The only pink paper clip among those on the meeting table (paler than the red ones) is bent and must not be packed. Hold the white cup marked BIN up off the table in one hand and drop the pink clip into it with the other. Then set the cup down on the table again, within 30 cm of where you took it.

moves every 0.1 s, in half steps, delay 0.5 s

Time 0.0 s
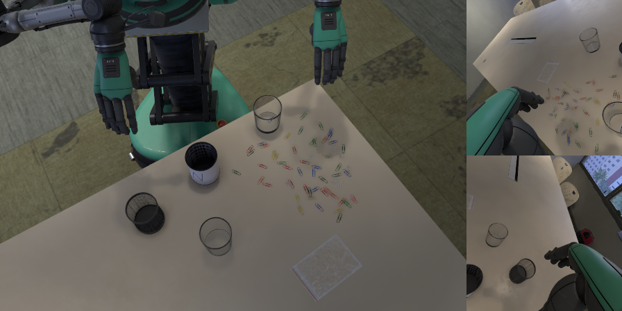C563 R436701384499600500503500400096t515488623i521606624m504606625r487607622l472604602e356679429 L542717424501600501497499600096t515512623i521394624m504394625r487393622l472396602e558725509

hold
Lm500502500
Li498500500m500519499r500511501l500502501
Li496500500m500544485r500542494l502524507
Li495500500m502555462r502563467l506554496
Lm502541456r503550448l507561468
Li498500500m502517469r502523457l505538455
Ll501510466
Lm500501494l500499484
Li500501500m500500496r500499495
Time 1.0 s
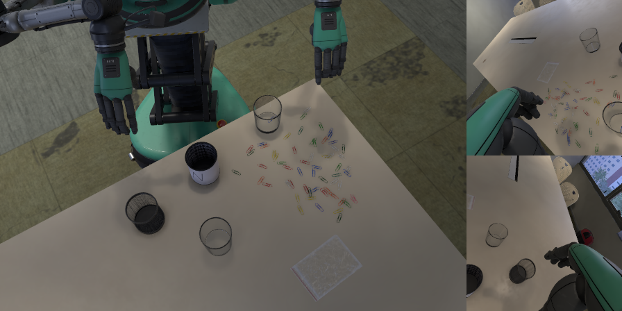C563 R436701384499600500503500400096t515488623i521606624m504606625r487607622l472604602e356679429 L542717424501600501497499600086t515512623i518395624m504428617r487423620l473411608e558725509

R500502502500502498500 L501506496500496500500t500494501i500506501l501500497
R501508504499504494500 L505518488500488500500t500489501i500511501
R502516508496506491500 L511536477498480500500t500488501i500514498
R500522510495508487500 L514552466498470500500t500489499i500514492
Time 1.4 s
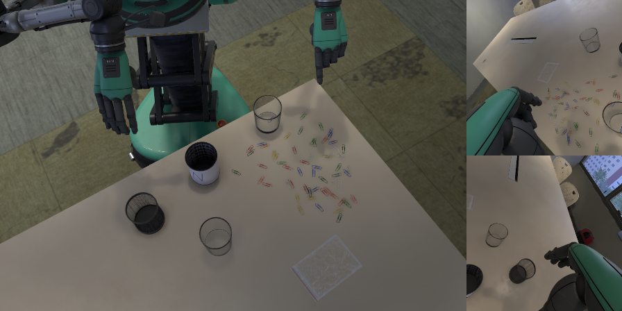C563 R436701384499600500503500400096t515488623i521606624m504606625r487607622l472604602e356679429 L542717424501600501497500600072t515512623i515395624m506456578r490461570l478461564e558725509

R501530514494512483500 L517562459497464503500t500489493i500514484
R504534516493514479500 L518566456497460503500t500488485i501511485
R504536517492514477500 L518564454496460501500t500490484i501510491
R504538517492514477500 L518562454498460500500t501491489i501510498
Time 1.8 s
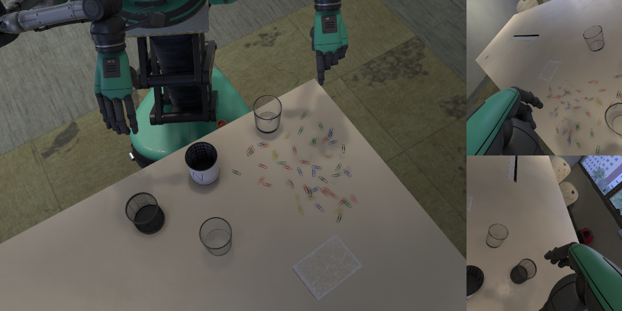C563 R436702385502600499501499400096t515488623i521606624m504606625r487607622l472604602e356679429 L543720422501600500492500600059t515504624i516404625m506456575r490460566l479461560e558725509

R504538517492516475500 L520556454496458501500t501488495i501510500
R504540516492516477500 L520552454496458501500t501489498i500505500
R504540516490514478500 L520548454496458501500t500494500i500501500
R504540517490514478500 L520544454496460501500t500499499i501504498m500500498r500500499l500500498
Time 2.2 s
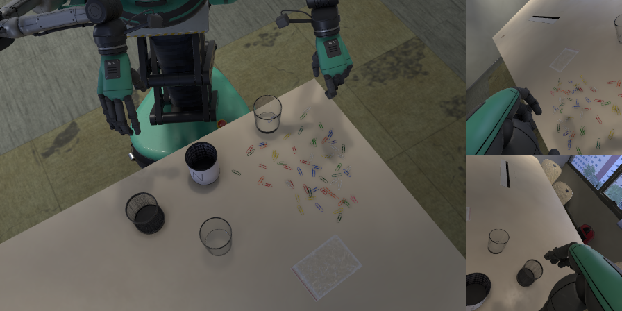C563 R438708388514599493492495400096t515488623i521606624m504606625r487607622l472604602e351683429 L546733414499600499467501594034t516488614i516423608m506456575r490460566l479461560e557726510

R504540517492516477500 L520540454496460501500t500504500i500502500m501500500r501500500l500500499
R504540517492516477500 L518536454498460500500t501499500m500500501r501500500
R504540517492514477500 L518532456498458500500t501497500m500500501r500500501l500500501
R504540517492514477500 L518530454496458501500t500496500r499500500
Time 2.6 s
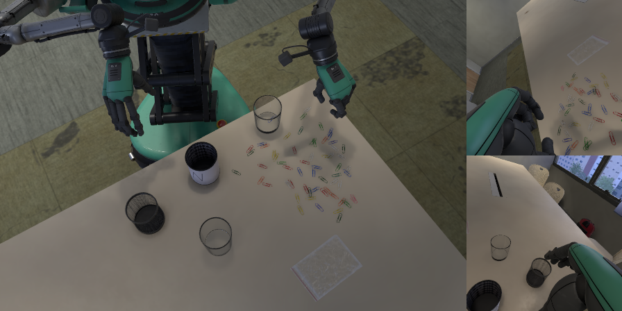C563 R439716391529595485480491402096t515488623i521606624m504606625r487607622l472604602e346689429 L550744405499600497441502581016t517475606i517432608m506456574r490460566l479461560e559721507

R504540517492516477500 L518528454496460501500t500497499i501505498m500500499l500499500
R504540517490516478500 L518526454496460501500t501492497i502509496m500500497r500500497l500500497e485448423
R506542517490514478500 L520522456496460501500t500499500i500502500m499500500r500500499l501500500
R508542515492514477500 L518522456497460503500i499496502m500500501r500500501l500500501
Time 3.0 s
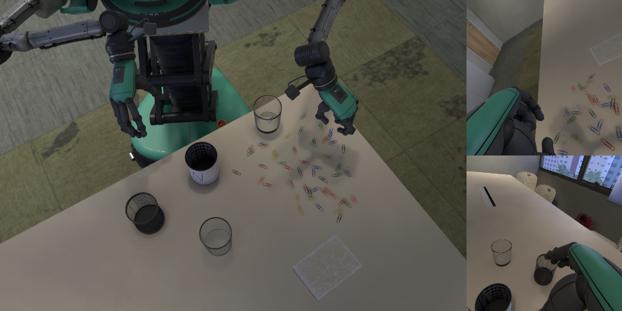C563 R441724394542587475468489406096t515488623i521606624m504606625r487607622l472604602e344695429 L554753395500600495421503561015t517476607i517434608m506457574r491460566l479461559e561710497

R509544512492514477500 L520516454497460503500
R509546510492516477500e517530494 L518516454498458500500
R511548510490516478500e522518490 L518516454498458500500
R514548507490514478500e534494486 L518514454496460501500
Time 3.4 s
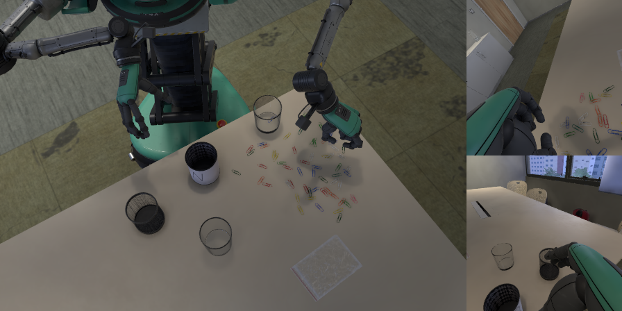C563 R442732397552578465457489411096t515488623i521606624m504606625r487607622l472604602e343702429 L558759386501600492407503536006t518469605i519440605m506457572r490460565l479461558e559697482

R517554504492514477500e550460477 L520514456496460501500
R520554497492514477500e574430476 L520512456498460500500
R518552491493514479500e584432480 L520512456499462502500
R518548487493514481500e581454484 L518510456496464501500
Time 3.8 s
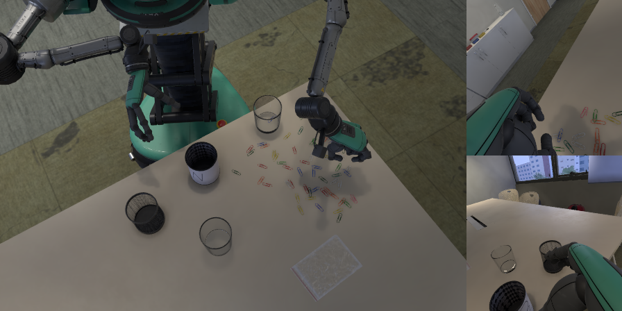C563 R444740399560566455446492416096t515488623i521606624m504606625r487607622l472604602e345709428 L562763376502600491400503508011t517471606i517435608m506457574r490460566l478461560e553691466

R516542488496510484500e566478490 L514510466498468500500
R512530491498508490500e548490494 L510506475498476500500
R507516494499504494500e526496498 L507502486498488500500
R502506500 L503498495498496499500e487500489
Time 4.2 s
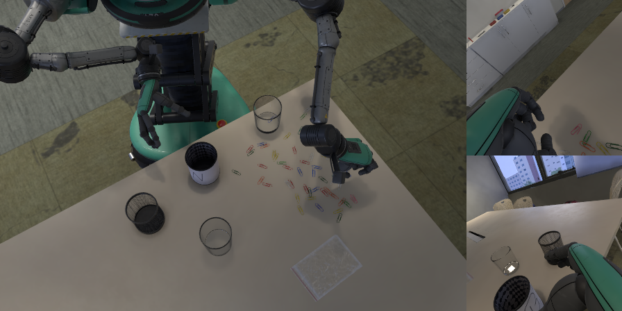C563 R447750399564554446438496422096t515488623i521606624m504606625r487607622l472604602e355703424 L565766368504599490402502482011t517472606i517435608m506457574r490460566l478461560e543692450

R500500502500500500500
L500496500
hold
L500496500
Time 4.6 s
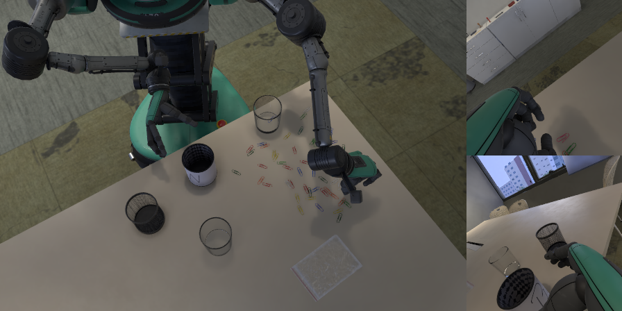C563 R451758396566544439432500427096t515488623i521606624m504606625r487607622l472604602e369697421 L568768360504599489408500460011t517472606i517435608m506457574r490460566l478461560e531699438

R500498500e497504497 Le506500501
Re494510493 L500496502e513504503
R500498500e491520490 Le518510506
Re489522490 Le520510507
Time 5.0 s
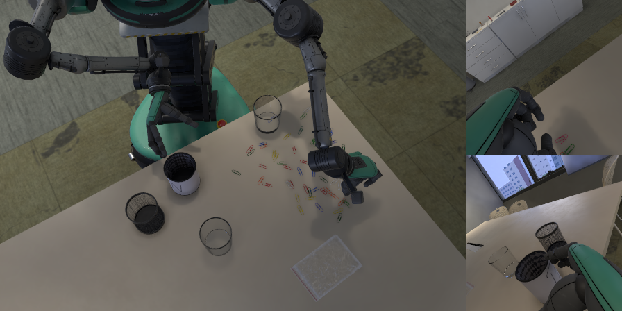C563 R451759396566544438432500427096t515488623i521606624m504606625r487607622l472604602e371696421 L568768360505599489409500459011t517472606i517435608m506457574r490460566l478461560e530699437

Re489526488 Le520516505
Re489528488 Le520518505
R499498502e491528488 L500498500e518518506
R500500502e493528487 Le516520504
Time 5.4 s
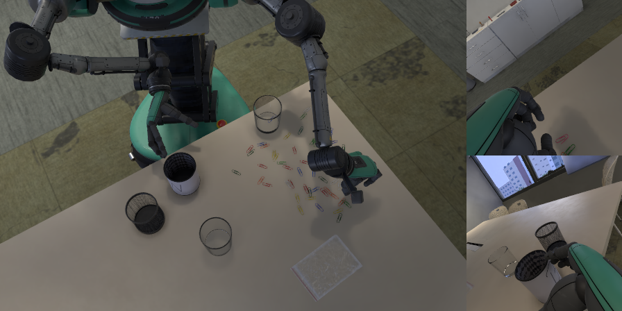C563 R451759396566544439432500427096t515488623i521606624m504606625r487607622l472604602e370698421 L569768360505599489409500459011t517472606i517435608m506457574r490460566l478461560e531699437

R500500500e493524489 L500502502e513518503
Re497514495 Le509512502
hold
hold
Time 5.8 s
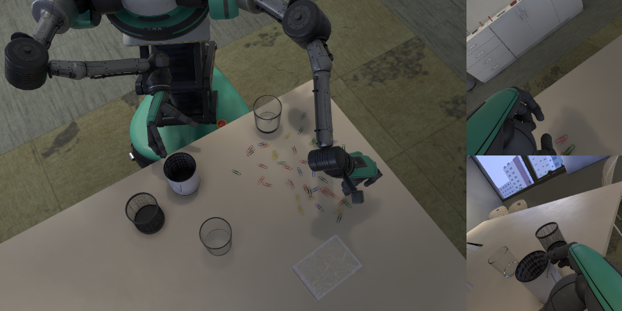C563 R451759396565544439432500427096t515488623i521606624m504606625r487607622l472604602e368703418 L569768360505599489409500459011t517472606i517435608m506457574r490460566l478461560e535702439

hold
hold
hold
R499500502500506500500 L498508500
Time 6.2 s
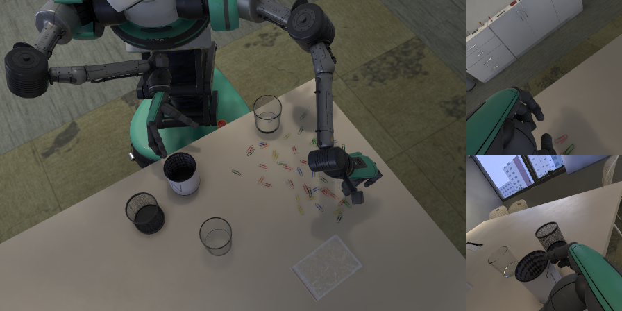C563 R451759396566544438432500427096t515488623i521606624m504606625r487607622l472604602e366707416 L569768360505599489409500459011t517472606i517435608m506457574r490460566l478461560e538705440

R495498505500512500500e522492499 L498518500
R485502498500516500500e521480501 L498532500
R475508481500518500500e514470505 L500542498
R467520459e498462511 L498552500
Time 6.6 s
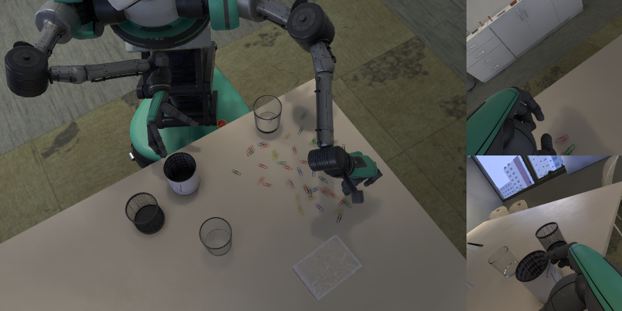C563 R451758396566544438432500427096t515488623i521606624m504606625r487607622l472604602e366707416 L569768360505599489409500459011t517472606i517435608m506457574r490460566l478461560e538706440

R470528444500506500500e488472509 L498550499
R492532440e500496502 L498544500
R518534446 L498536500
R530526456 L500526500500500502500
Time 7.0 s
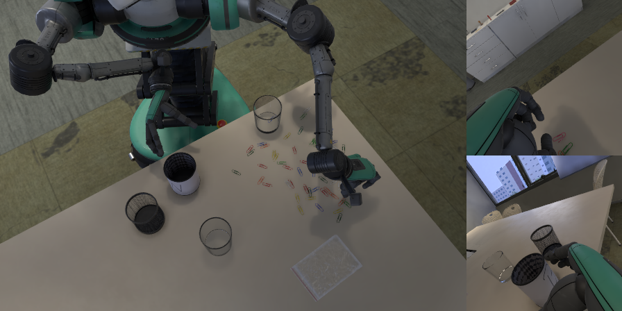C563 R449759396560544433426500433096t515488623i521606624m504606625r487607622l472604602e370706416 L568773360505599489409500459011t517472606i517435608m506457574r490460566l478461560e538707439

R527520469 L500520500
R520514479 L500514500
R515510484 L498512500
hold
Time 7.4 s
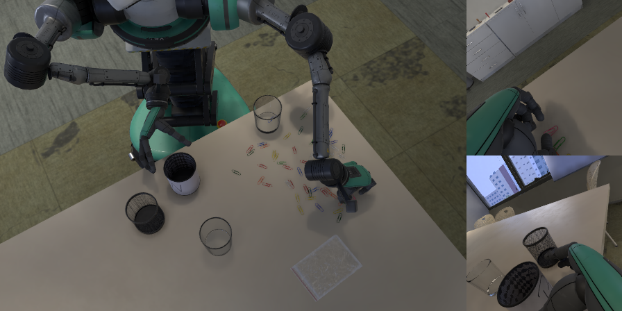C563 R445765385557543431423500436096t515488623i521606624m504606625r487607622l472604602e369701418 L568782360505599489409500459011t517472606i517435608m506457574r490460566l478461560e537711438

R503502497
hold
hold
L500500500
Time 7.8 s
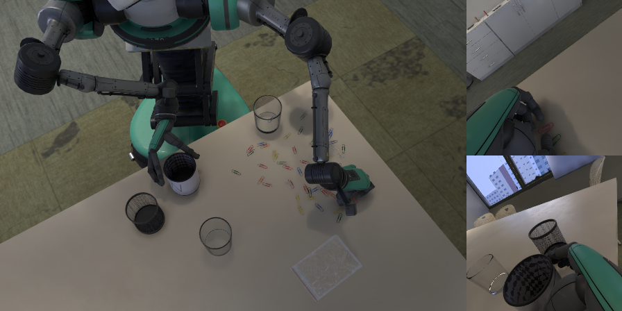C563 R450769378557544431423500436096t515488623i521606624m504606625r487607622l472604602e374705416 L568787360504599489409500459011t517472606i517435608m506457574r490460566l478461560e537713437

hold
Rt500505501i500495501m500495500r500495500l500497502 L500504502t500495500i500505500
L501510504
Rt500504501i500495501m500495500r500495500l500497502 L501512506i501505500
Rt500506500i500494500m500495500r500495500l500496502 Li500505500
Rt500506500m500495500r500495500 L499508502
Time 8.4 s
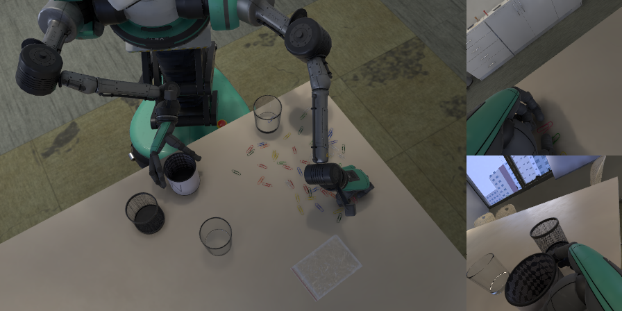C563 R451769377557544431423500436096t515488623i521606624m504606625r487607622l472604602e375705416 L568787360504599489409500459011t517472606i517435608m506457574r490460566l478461560e537713436

Rt500505500i500496500m500495500r500495500l500497501 Lt500499501i500504501
Rt500505500i500495500m500495500r500495500 Lt500498501i500504501
Rt500506500i500495500m500495500r500495500 Lt500500501i500499501
Rt500501500i500501500m500495500r500495500l500496502 Lt500499499i500501499m500500499r500500499l501500499
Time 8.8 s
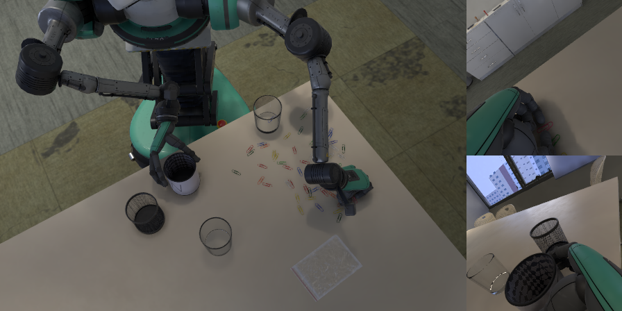C563 R451769377557544431423500436092t515493624i521600625m504601625r488601622l472601604e375705416 L568788360505599489409500459004t517467606i518440607m506457574r490460566l478461560e537714437

Rt500503500i500499500m500499500r500495500l501493503 Lt500498498i500503498m500500497r500500497l501500497
Rt500508501i500496500
Rt500510501m500499500 Lt500497499m500500497r500500497l501500497
Rt500511501i500496501m500498500r500499500l500498501 Lm500500497r500500497l500500498
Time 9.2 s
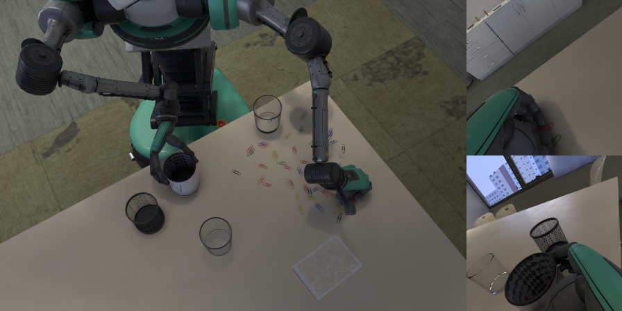C563 R451769377557544431423500436081t515499624i521594625m504595625r488595622l472597606e375705416 L568788360505599489409500459001t518466606i518443608m506457574r490460566l478461560e537713437

Rt500510501
Ri500495501m500497500 Lm500500497r500500497l500500498
hold
Lm500500497r500499498l501499498
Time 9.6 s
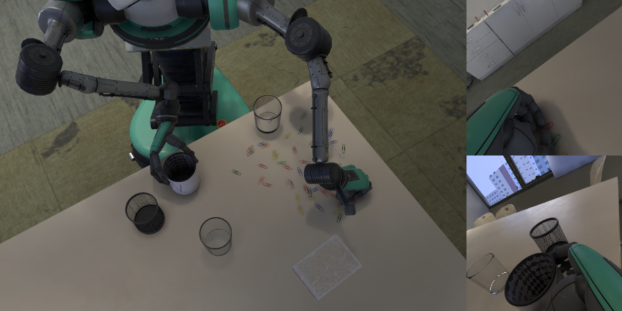C563 R451769377557544431423500436079t515499624i521593625m504594625r488590622l473591608e375705416 L568788360505599489409500459001t518466606i519443607m506456571r490460564l479461557e537714437

hold
hold
R502496500 L500500500m500499499r500499499l500499499
R502490500 L500492500
R502482500 L500484500
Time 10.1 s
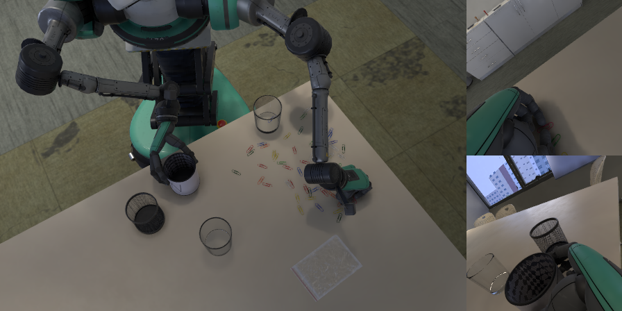C563 R451769377557544431423500436078t515500624i521593626m504594625r488590622l473589609e375705416 L568788360505599489409500459001t518466606i519443607m507456567r490460560l479460554e537714437

R502478501 L498478500i501504499r499499499
R502472501500498500500 L493468504500506500500
R504470499 L488454503502512500500i501505498
R508464498 L481430505502518500500t500496499
R512462499500498500500 L472410505502524500500
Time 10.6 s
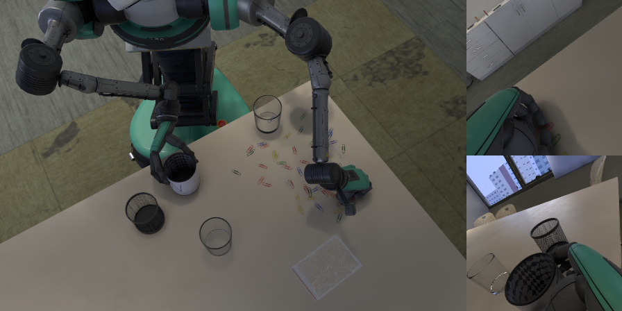C563 R451769377557544431423500436078t515500624i521593626m504594625r488590622l473589609e375705416 L568788360505599489409500459002t518466606i518443607m507456565r490459558l479459553e537713437

R516460498 L466398506502530500500
R522462499500498500500 L461398508504532499500
R530468497500496500500 L450402508504534499500
R538474495 L440410508504534499500
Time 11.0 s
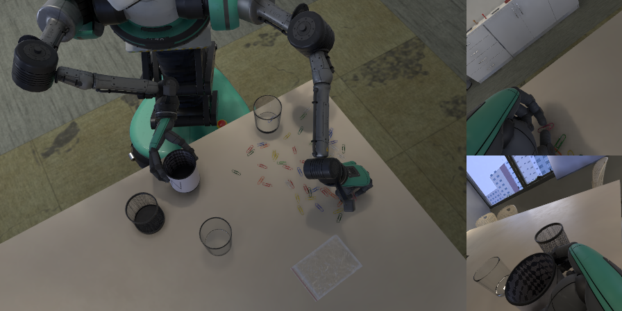C563 R452763377558544431424500436078t515500624i521593626m504594625r488590622l473589609e373702417 L567781361504599489407500463001t517466606i519443608m507455565r490458558l479459552e539710439

R540482496500496500500 L430420509504536499500
R542488496 L420432511504538499500
R540494494500496498500 L413446513504538499500
R540498494 L405458515504538499500
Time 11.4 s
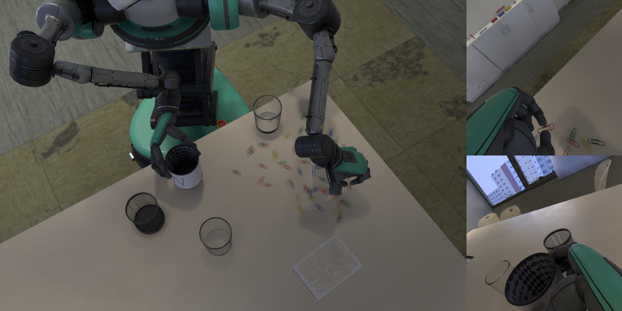C563 R455756377558544432424500435078t515500624i521593626m504594625r488590622l473589609e373699418 L560762362503599490402501482002t517466607i519444608m507455565r490458558l478459552e542700446

R534500496 L399472515504538499500t501495497i500503498e495486505
R528500497500498500500 L394482514504536499500e491488498
R524500498 L392494514504534501500e488488493
R520498497500498500500 L390500515504534501500e483486490
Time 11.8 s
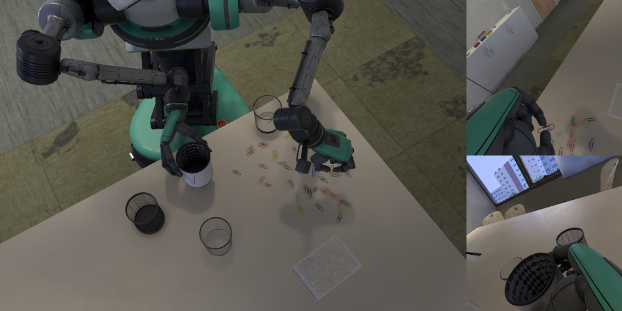C563 R463752376560544433426500433078t515500624i521593626m504594625r488590622l473589609e378698418 L546745363501600492400502507002t517466607i519444608m507455565r490458558l478459552e543693452

R515498501 L391504516504534501500
R510498500 L391504516504534499500
L392502514504534499500
L393504516502534501500
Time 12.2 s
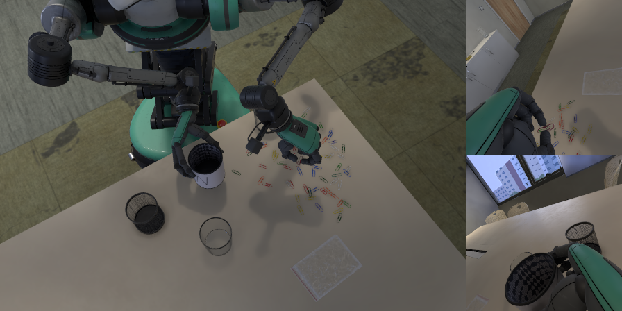C563 R470752375561544434427500432078t515500624i521593626m504594625r488590622l473589609e384700418 L526739366501600494406503533002t517466607i519444608m507455565r490458558l478459552e542690454

L395504515502532501500
R500500500 L400504514504530499500e467490473
L420504511504524499500e473496476
L444502507502518501500e485506481
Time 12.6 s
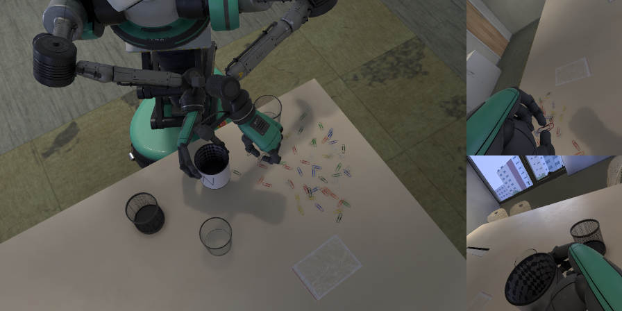C563 R474752374562544435427500431078t515500624i521593626m504594625r488590622l473589609e386700418 L504739370500600497416502555002t517466607i519444608m507455565r490458558l478459552e538686451

L472502505e496508491
Re500494502
hold
hold
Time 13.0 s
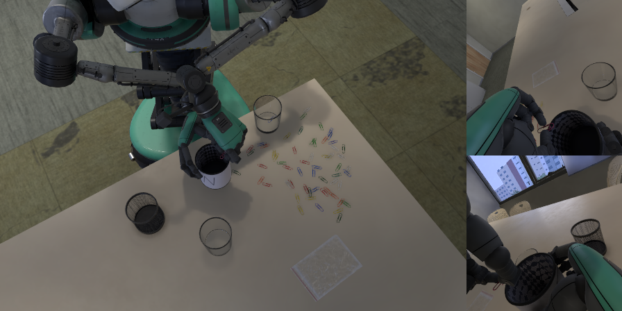C563 R474752374562544435428500431078t515500624i521593626m504594625r488590622l473589609e387700418 L482740373501600500431501573002t517466607i519444608m507455565r490458558l478459552e530683446

hold
hold
Lt500498499i500502499
Lt499500500i500501500
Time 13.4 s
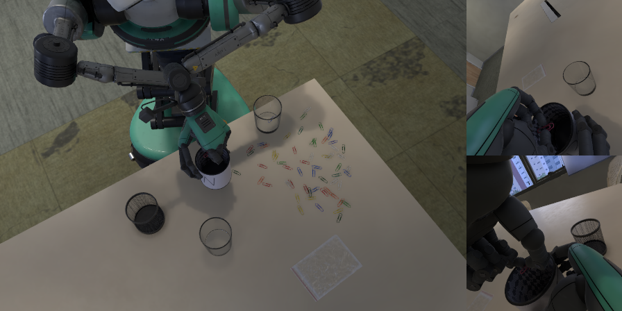C563 R474752374562544435428500431078t515500624i521593626m504594625r488590622l473589609e387700418 L474741374500600501437500578002t517466607i519444608m507455565r490458558l478459552e528684444

Lt500501500i500499500
Lt500502500i500498500
Lt501503500i500497500
Lt500504500i499494500m500501504r500502503l500501502
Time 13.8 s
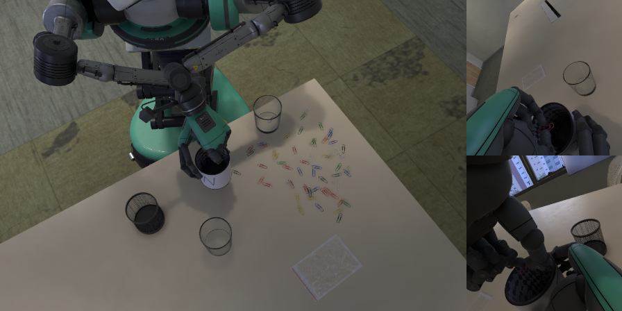C563 R474752374562544435428500431078t515500624i521593626m504594625r488590622l473589609e387700418 L474741374500600501437499578002t517466607i519444608m507455565r490458558l478459552e528684444

Lt500502500m500500506r501503504l501502505
Lm500500506r500501506
Lm500500505l500500503
Lr500499503l500500502
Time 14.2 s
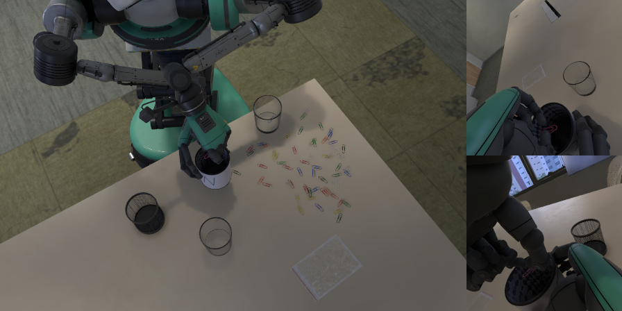C563 R474752374562544435428500431078t515500624i521593626m504594625r488590622l473589609e387700418 L474741374500600501437499578003t517467607i519443608m507455565r490458558l478459552e528684444

Lr500500502l500500502
Lm500500501r500500502
hold
Ll500501501
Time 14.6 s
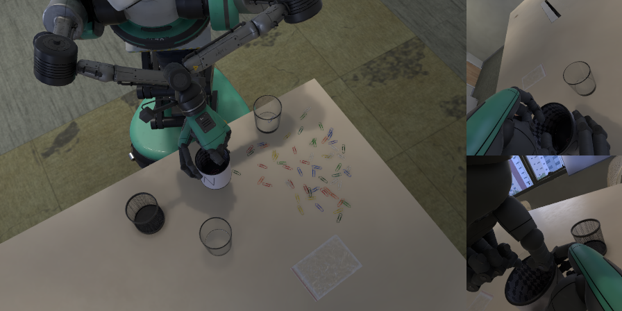C563 R474752374562544435428500431078t515500624i521593626m504594625r488590622l473589609e387700418 L474741374500600501437499578009t517470607i518437608m507456569r490461561l479460556e528684444

hold
R490500502 L509496504
R474504504500502500500 L525494510
R450508508500504500500 L548490521m500500501
R427514512500506500500 L572484532
R417528512500506500500 L588480538e571528561
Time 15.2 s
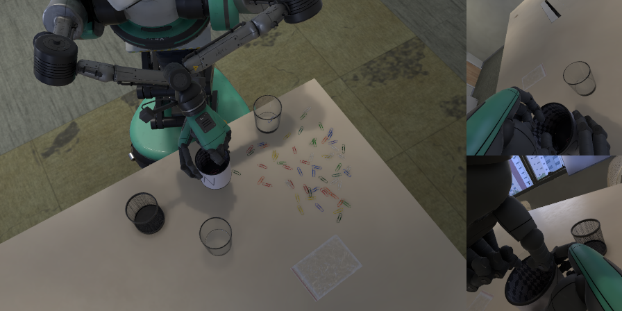C563 R474752374562544435428500431078t515500624i521593626m504594625r488590622l473589609e387700418 L474741374500600501437499578009t517470607i518437608m507456573r490460566l478461560e528684444

R420550511500506500500 L597478542
R438562509500506500500 L596480540
R464560505500506500500 L594482539
R482546502 L578484532
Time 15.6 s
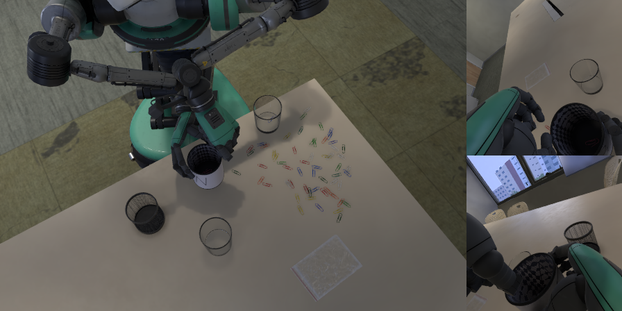C563 R467753375561544434426500432078t515500624i521593626m504594625r488590622l473589609e383699418 L481740377500600501437499578009t517470607i518437608m507456574r490460566l478461560e533684447

R492532502 L558488525
R496518501 L532492515
R498508500 L514496507
hold
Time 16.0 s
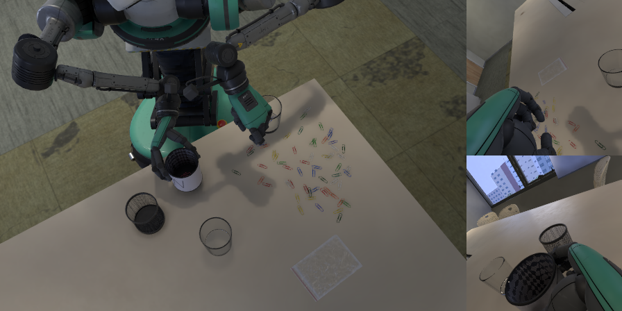C563 R452763377559544432424501435078t515500624i521593626m504594625r487590622l473589609e373701417 L501735385500600500437500578009t517470607i518437608m507457574r490460566l478461560e547691461

L500500500
hold
Rt500504500i499498500m500499500r500499500
Rt499500500i499500500m499500500r499500500
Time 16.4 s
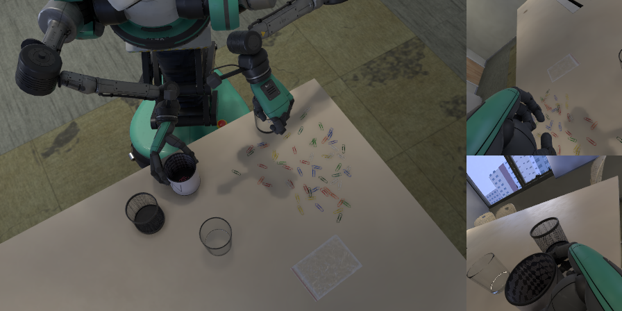C563 R451769377558544431423500436078t515500624i521593626m504594625r488590622l473589609e374706416 L511733389500600500437499578009t517470607i518437608m507457574r490460566l478461560e554698470

Rt500499500i500501500m500501500r500501500l500501500
Rt500499500i500502500m500502500r500502500l500502499
Rt500498500i500503500m500503500r500503500l500503499
Rt500498500i500503500m500503500r500504500l500504499
Rt500492500i500508500m500508500r500512500l500509496
Rt500491499i500509499m500510500r500509500l499512495
Rr500507500
Rr500505500l499509496
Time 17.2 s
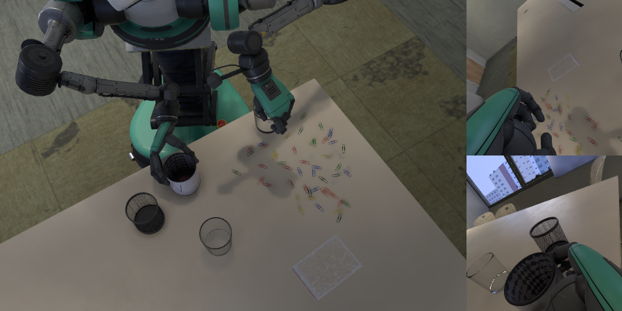C563 R451770377558544431423500436082t515498624i521595626m504595625r487592622l473589609e374706416 L512733389500600501437499578009t517470607i518437608m507457574r490460566l478461560e554698471

hold
Rl500503498
hold
hold
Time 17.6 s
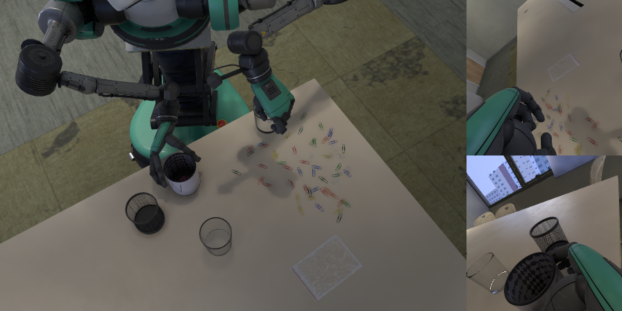C563 R451769377558544431423501436096t515489623i521605625m504605625r487602622l473598606e374706416 L512733389500600501437500578009t517470607i518437608m507457574r490460566l478461560e554698471

R497496505
R489492513l500499501
R479484524
R470476536l499500500
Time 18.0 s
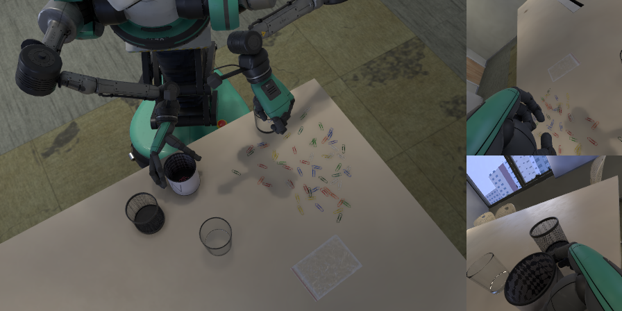C563 R451769377558544431423501436096t515488623i521604625m504607625r487607622l472604602e374706416 L512733389500600501437500578009t517470607i518437608m507457574r490460566l478461560e554698471

R462470546l500501500
R457468552e468468514
R457468552e475460516
R460470549e485450522 Le502504500
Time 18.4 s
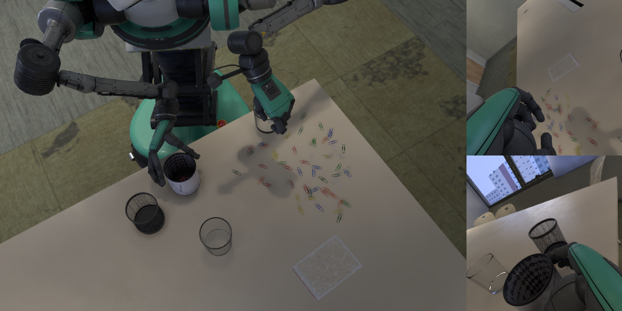C563 R450769378558544431423501436096t515488623i521604625m504607625r487607622l472604602e373705416 L512733389500600501437499578009t517470607i518437608m507457574r490460566l478461560e554698471

R467474541e486458520
R476484529 L500502500500502500500
R487486515
R494496508
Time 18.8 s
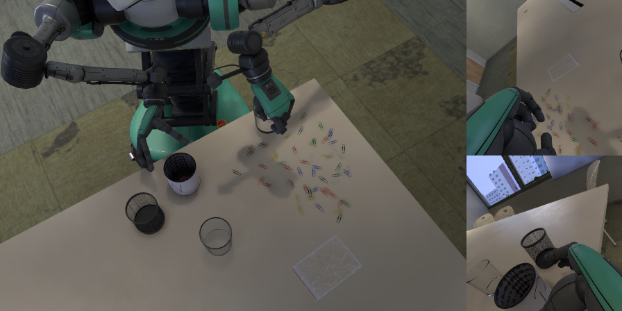C563 R443763387558544431423501436096t515488623i521604625m504607625r487607622l472604602e367700418 L512733389500600501437499578009t517470607i518437608m507457574r490460566l478461560e554698471

L500500502
hold
hold
hold
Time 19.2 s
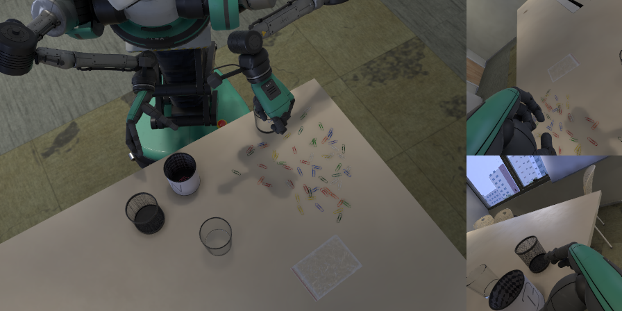C563 R435758396558544431423501436096t515488623i521604625m504607625r487607622l472604602e364693422 L512733389500600500438500578009t517470607i518437608m507457574r490460566l478461560e554698471

hold
hold
hold
hold
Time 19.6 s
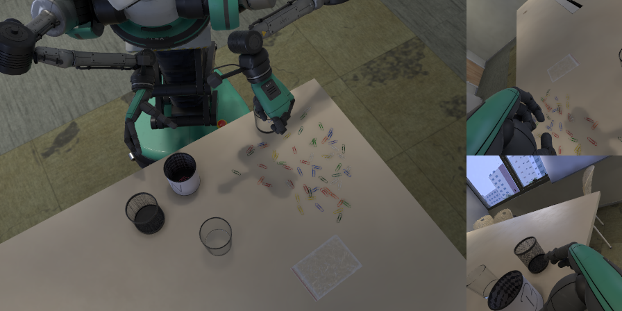C563 R435757396558544431423501436096t515488623i521604625m504607625r487607622l472604602e363692422 L512733389500600500438500578009t517470607i518437608m507457574r490460566l478461560e554698471

hold
hold
hold
hold
